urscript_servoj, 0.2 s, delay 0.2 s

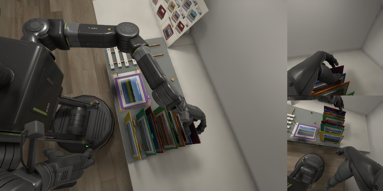R joints 131 64 -72 131 127 -101 84, 251 -190 1104, -43 22 -88, 90 -1 -44, 96, tips 15 -12 123, 23 106 124, 6 106 125, -10 40 66, -22 39 60. L joints 94 12 -77 74 46 -60 102, 677 -81 1004, 24 -62 -74, -94 -33 -3, 26, tips 15 -26 125, 24 -67 125, 7 -67 126, -10 -40 66, -21 -39 60. Torso joints 215. Base. Camera 426 -155 1592, 6 33 -94, 99 8 9
servoj([2.2912, 1.1162, -1.2604, 2.2802, 2.2128, -1.7706, 1.4625]) # right
rq_move(0) # right
set_thumb([0.015, -0.012, 0.123]) # right
set_index([0.023, 0.106, 0.124]) # right
set_middle([0.006, 0.106, 0.125]) # right
set_ring([-0.010, 0.040, 0.066]) # right
set_little([-0.022, 0.039, 0.060]) # right
servoj([1.6467, 0.2017, -1.3466, 1.2969, 0.8078, -1.0504, 1.7857]) # left
rq_move(187) # left
set_thumb([0.015, -0.026, 0.125]) # left
set_index([0.024, -0.067, 0.125]) # left
set_middle([0.007, -0.067, 0.126]) # left
set_ring([-0.010, -0.040, 0.066]) # left
set_little([-0.021, -0.039, 0.060]) # left
set_torso([0.215])
set_base([0.000, 0.000, 0.0000])

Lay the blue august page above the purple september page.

servoj([2.2908, 1.1171, -1.2603, 2.2798, 2.2127, -1.7706, 1.4619]) # right
set_middle([0.005, 0.106, 0.125]) # right
set_ring([-0.010, 0.040, 0.067]) # right
set_little([-0.021, 0.038, 0.060]) # right
servoj([1.6462, 0.2083, -1.3456, 1.3066, 0.8075, -1.0532, 1.7867]) # left
rq_move(188) # left
set_middle([0.006, -0.066, 0.126]) # left
set_ring([-0.010, -0.041, 0.065]) # left
set_base([0.000, 0.000, -0.0001])
